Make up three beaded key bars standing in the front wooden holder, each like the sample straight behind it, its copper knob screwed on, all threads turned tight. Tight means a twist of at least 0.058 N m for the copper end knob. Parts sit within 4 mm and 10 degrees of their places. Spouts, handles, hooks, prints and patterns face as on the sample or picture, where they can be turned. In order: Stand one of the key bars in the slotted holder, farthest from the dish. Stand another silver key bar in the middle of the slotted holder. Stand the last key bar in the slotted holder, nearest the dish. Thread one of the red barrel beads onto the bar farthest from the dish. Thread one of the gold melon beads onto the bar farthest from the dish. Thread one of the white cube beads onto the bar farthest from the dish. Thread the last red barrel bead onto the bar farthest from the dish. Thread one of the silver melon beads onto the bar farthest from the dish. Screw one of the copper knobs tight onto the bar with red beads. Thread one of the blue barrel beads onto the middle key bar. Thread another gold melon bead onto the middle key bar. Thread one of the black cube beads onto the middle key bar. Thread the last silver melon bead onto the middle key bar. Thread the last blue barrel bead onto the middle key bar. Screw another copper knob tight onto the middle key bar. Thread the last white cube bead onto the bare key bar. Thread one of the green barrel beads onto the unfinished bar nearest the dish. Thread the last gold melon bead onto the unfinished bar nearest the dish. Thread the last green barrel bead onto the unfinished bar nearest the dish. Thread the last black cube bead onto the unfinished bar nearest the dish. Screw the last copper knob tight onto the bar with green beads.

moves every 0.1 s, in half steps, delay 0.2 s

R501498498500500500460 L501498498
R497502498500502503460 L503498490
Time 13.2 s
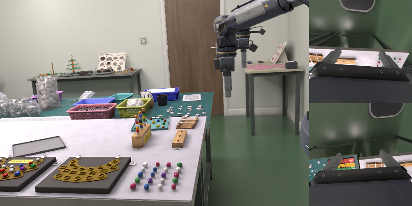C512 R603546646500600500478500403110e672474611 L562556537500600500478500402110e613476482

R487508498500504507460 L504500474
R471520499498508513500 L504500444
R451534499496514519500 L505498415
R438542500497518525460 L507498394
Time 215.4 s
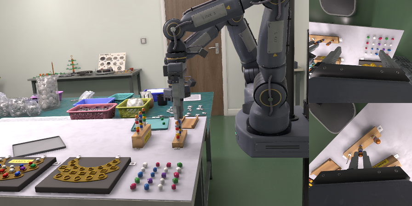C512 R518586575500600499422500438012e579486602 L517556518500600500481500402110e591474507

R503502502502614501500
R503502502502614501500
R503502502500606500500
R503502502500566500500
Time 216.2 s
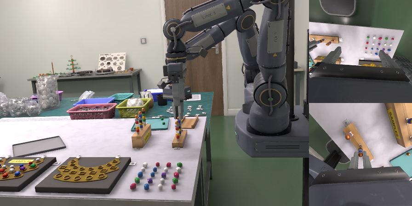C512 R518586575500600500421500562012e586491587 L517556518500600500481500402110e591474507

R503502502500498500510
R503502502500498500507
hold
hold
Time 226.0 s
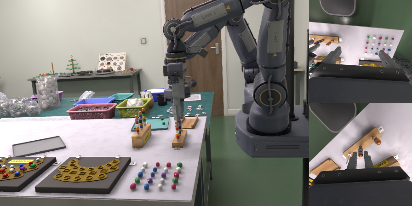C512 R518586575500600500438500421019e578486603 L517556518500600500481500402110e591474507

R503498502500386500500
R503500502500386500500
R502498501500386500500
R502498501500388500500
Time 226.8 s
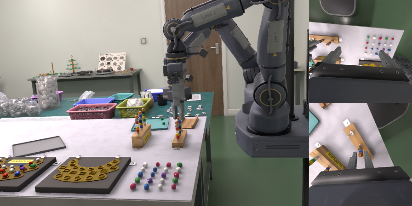C512 R518586575500600500585500448019e568486619 L517556518500600500481500402110e591474507

R502500501500388500500
R502500501500386500500
R503498500500388500500
R503498502499386502500
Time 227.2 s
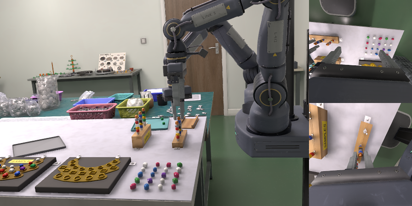C512 R518586575500600500596500527019e563489625 L517556518500600500481500402110e591474507

R503498502499388502500
R503498502500386500500
R502498501500386500500
R502498501500386500500
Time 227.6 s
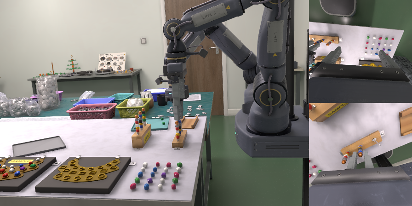C512 R518586575500600500545500589019e559492632 L517556518500600500481500402110e591474507

R502498501500386500500
R502498501500386500500
R502500501498396499500
R503500502500434500500
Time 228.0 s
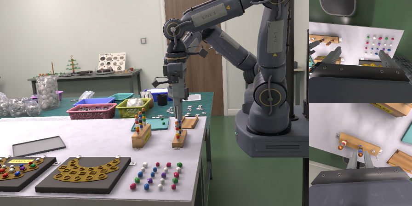C512 R518586575500600500463500593019e555497637 L517556518500600500481500402110e591474507

R502500501500476500500
R503498500
hold
R503498502500502500487
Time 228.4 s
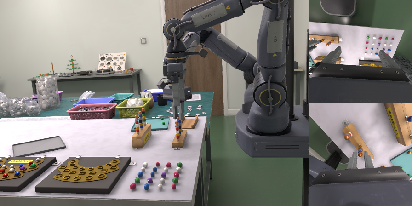C512 R518586575500600500423500564019e552500640 L517556518500600500481500402110e591474507

hold
hold
hold
R502500501500506500500
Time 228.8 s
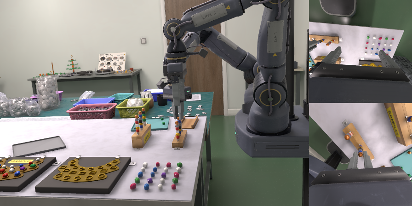C512 R518586575500600500423500564013e552500640 L517556518500600500481500402110e591474507

R502500501500546500500
R502500501500588500500
R503500500499610502500e523474475
R502500501500610500500
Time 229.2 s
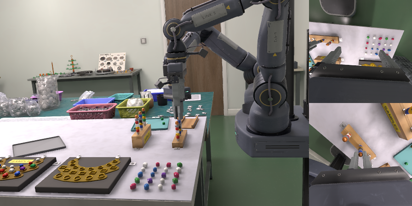C512 R518586575501600500440500580012e553499639 L517556518500600500481500402110e591474507

R503500502500614500500
R503500502500612500500
R503500502502614501500
R502500501500612500500
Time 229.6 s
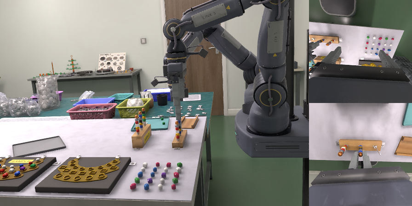C512 R518586575500600500519500598012e557494634 L517556518500600500481500402110e591474507

R502500501500614500500
R502500501500614500500
R502500501500612500500
R503500502500614500500
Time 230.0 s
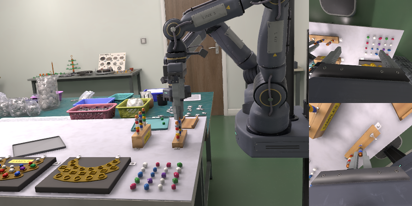C512 R518586575500600500585500553012e562490628 L517556518500600500481500402110e591474507

R503502502500614500500
R502502501500614500500
R502502501501614498500
R502502501501612498500
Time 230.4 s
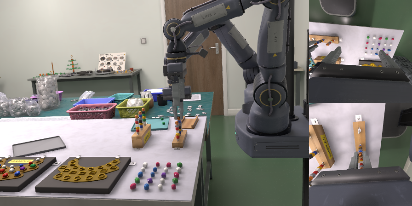C512 R518586575500600500596500472012e566487623 L517556518500600500481500402110e591474507

R503502502500612500500e525492459
R504502501502612501500
R504502501502612501500
R503502502500612500500
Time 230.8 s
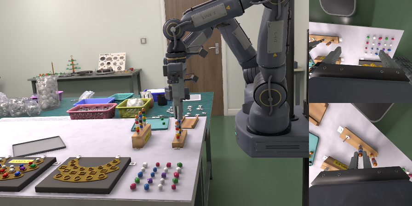C512 R518586575500600500544500410012e571486615 L517556518500600500481500402110e591474507

R503502502498612499500
R502502501500614500500
R503502500500614500500
R504502501500610500500
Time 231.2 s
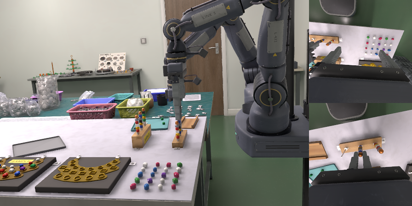C512 R518586575500600500463500407012e576485607 L517556518500600500481500402110e591474507

R503502502500612500500
R503504502500612500500
R502504501500614500500
R503504502500614500500
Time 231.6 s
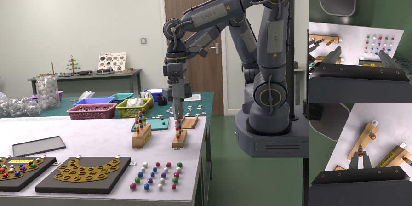C512 R518586575500600500407500464012e580486599 L517556518500600500481500402110e591474507

R503504502500614500500
R503504502500604500500
R504504501501566498500
R504504501501526498500
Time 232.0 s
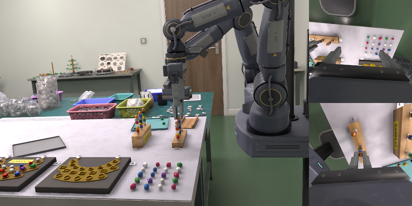C512 R518586575500600499411500545012e584489591 L517556518500600500481500402110e591474507

hold
R503504502
R503504502500498500510
R503504502500498500507
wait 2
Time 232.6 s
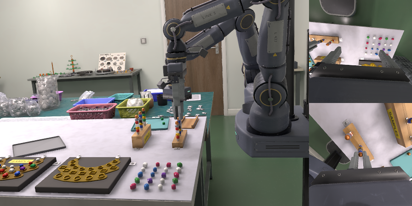C512 R518586574500600500422500562012e586490588 L517556518500600500481500402110e591474507

hold
hold
R503498502500492500500
R503498502500454500500e495496511
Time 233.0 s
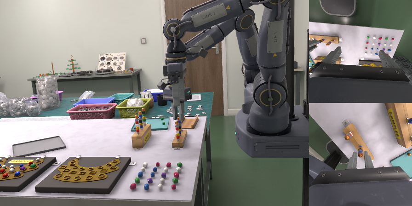C512 R518587575500600500422500562019e586490588 L517556518500600500481500402110e591474507

R502498501500412500500
R503498500500392500500
R502498501500386500500
R502498501500388500500
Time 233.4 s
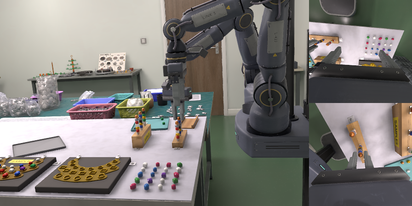C512 R518587575500600500406500534019e584489591 L517556518500600500481500402110e591474507

R502498501500388500500
R502498501498388499500
R503498502498388499500
R503498502499390502500
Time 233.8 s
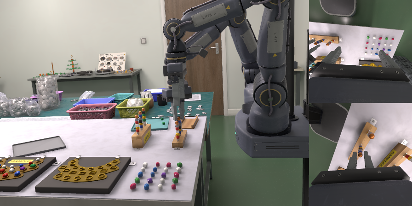C512 R518586575500600500412500452019e580486599 L517556518500600500481500402110e591474507

R504498501500388500500
R502498501500388500500
R502498501500386500500
R503498502500388500500e482502529
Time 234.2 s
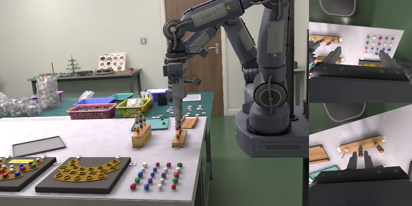C512 R518586575500600500476500403019e575485608 L517556518500600500481500402110e591474507

R503498502500390500500
R503498500500388500500
R502500501500386500500
R502500501500386500500
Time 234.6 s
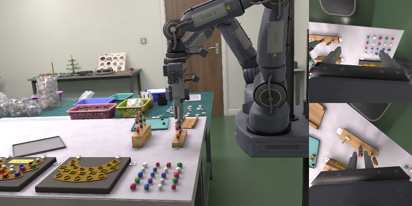C512 R518586575500600500555500417019e571486615 L517556518500600500481500402110e591474507

R503498502500388500500
R503498502500390500500
R502498501500388500500
R502500501498386499500
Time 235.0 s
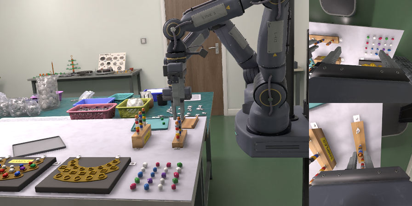C512 R518586575500600500599500486019e566488622 L517556518500600500481500402110e591474507

R502498501498388499500
R502498501500388500500
R502498501499386502500
R503498502499386502500
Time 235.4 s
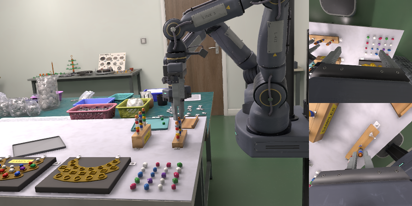C512 R518586575501600500577500564019e561491629 L517556518500600500481500402110e591474507

R503500502500386500500
R504500501500390500500
R503498500500388500500
R502498501500386500500
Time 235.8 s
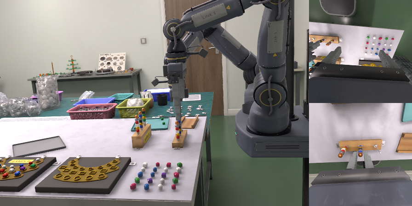C512 R518586575500600500505500600019e557495634 L517556518500600500481500402110e591474507

R502498501500396500500
R503498502500434500500
R503500502500476500500
hold
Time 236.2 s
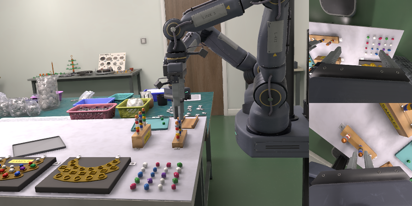C512 R518586574500600500430500572019e552499639 L517556518500600500481500402110e591474507

R502498501
R502498501500500500487
hold
hold
hold
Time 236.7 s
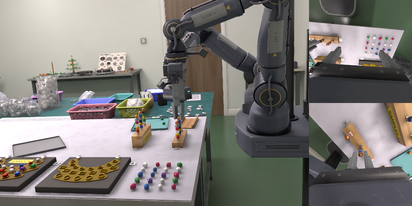C512 R518586575500600501423500564019e552500640 L517556518500600500481500402110e591474507

hold
hold
R502498501499508502500
R502498501499546502500
R502498501500588500500e518478478
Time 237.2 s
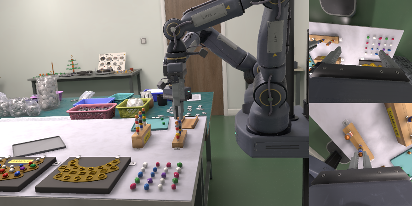C512 R518586575500600501423500564012e552500639 L517556518500600500481500402110e591474507

R502500501500610500500
R502500501500614500500
R503500502500612500500
R503500502500614500500
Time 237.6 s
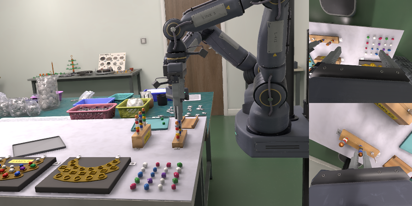C512 R518586575500600500467500594012e555496636 L517556518500600500481500402110e591474507

R503500502500612500500
R502500501500614500500
R502500501502612501500
R502500501502610501500
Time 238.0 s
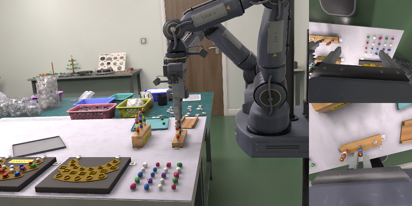C512 R518586575500600500547500588012e559492631 L517556518500600500481500402110e591474507

R502500501500612500500
R503500502500612500500
R503500502500612500500
R502500501500610500500
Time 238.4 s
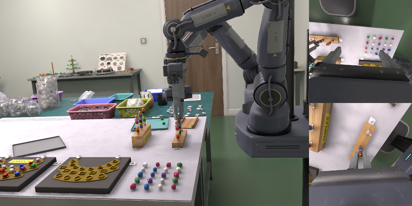C512 R518586575500600500597500524012e564489625 L517556518500600500481500402110e591474507

R502500501500612500500
R502502501500614500500
R503502502500614500500
R503502502500612500500e525494459
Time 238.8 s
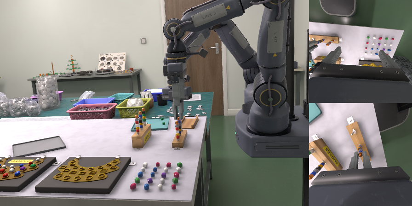C512 R518586575500600500583500445012e568487619 L517556518500600500481500402110e591474507

R502502501500610500500
R503502500502610501500
R503502502500612500500
R503502502500614500500
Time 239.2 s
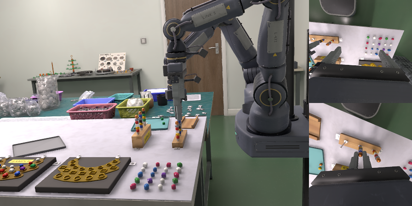C512 R518586575500600500514500401012e573485611 L517556518500600500481500402110e591474507

R503502502500612500500
R503502502500612500500
R503502502500614500500
R503502502500612500500
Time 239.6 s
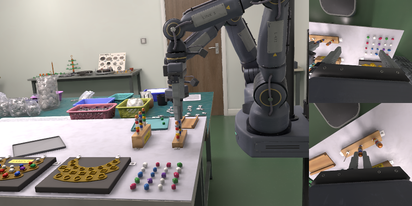C512 R518586575500600500437500423012e578485603 L517556518500600500481500402110e591474507

R503502500500614500500
R503502500500612500500
R503502502500614500500
R503502502500606500500
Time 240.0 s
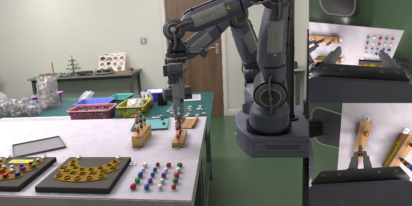C512 R518586575500600500400500495013e582487595 L517556518500600500481500402110e591474507

R503502502500568500500
hold
hold
hold
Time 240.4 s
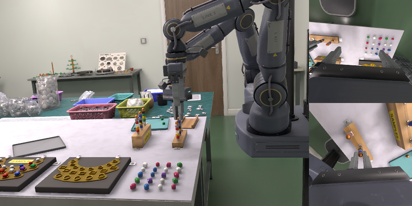C512 R518586574500600500420500560013e586490588 L517556518500600500481500402110e591474507

R503502502501500498510
R503502502501500498507
hold
hold
hold
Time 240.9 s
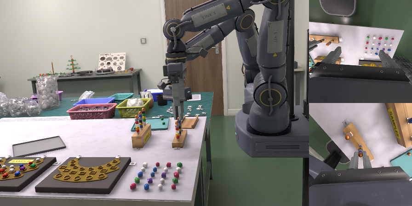C512 R518586574500600500422500562012e586490588 L517556518500600500481500402110e591474507

R502498501
R502498501500474500500
R502498501499430502500
R502498501499398502500e485486531
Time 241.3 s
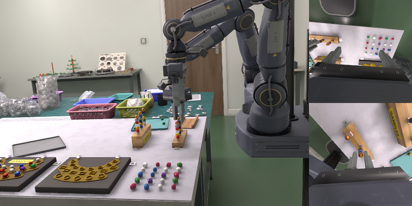C512 R518587574500600500421500562019e585490588 L517556518500600500481500402110e591474507

R503496502500390500500
R503498502500388500500
R502496501500388500500
R502498501500390500500
